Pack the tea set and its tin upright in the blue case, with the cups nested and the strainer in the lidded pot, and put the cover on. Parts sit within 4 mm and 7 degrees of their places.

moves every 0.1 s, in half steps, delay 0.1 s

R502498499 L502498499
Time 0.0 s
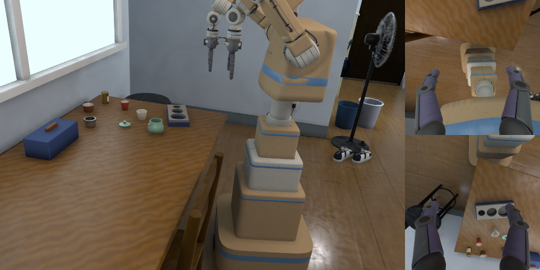C525 R512607697500600500500500400126t500426646i500574647e540519741 L533596630500600500500500600126t500575646i500426647e547505578

B500500498
B500501494
B499502489
R503496497 L503498497 B498503483
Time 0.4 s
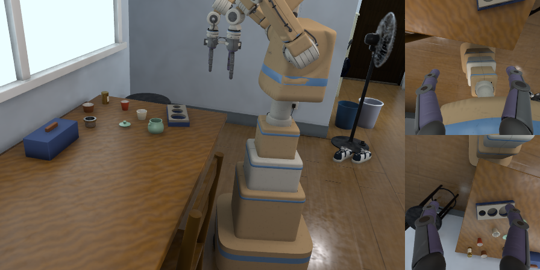C525 R513608699500600500498500400126t500426646i500574647e542519742 L533596631500600500502500600126t500575646i500426647e546505579

B498505477
B498506471
B498506466
B497507460
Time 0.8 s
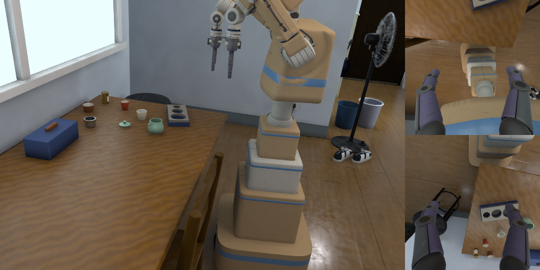C525 R519607703500600500490500401126t500426646i500574647e551519744 L532596634500600500510500599126t500575646i500426647e541505582

B496509455
B496509451
B496510445
B496511440
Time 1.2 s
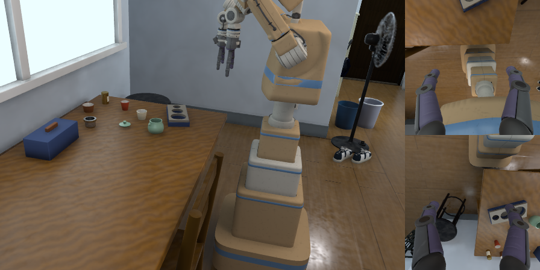C525 R530607711500600500475500403126t500426646i500574647e568519747 L533596641500600500525500597126t500575646i500426647e534505587

B496512438
B495513434
B495514431
B495514426
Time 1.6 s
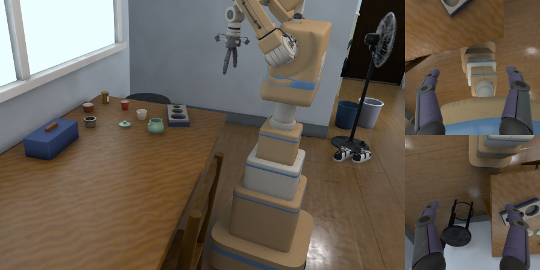C525 R546607718500600500456500410126t500426646i500574647e590519746 L535596649500600500544500590126t500575646i500426647e525505596

B495514424
B495515421
B494516418
B494516417
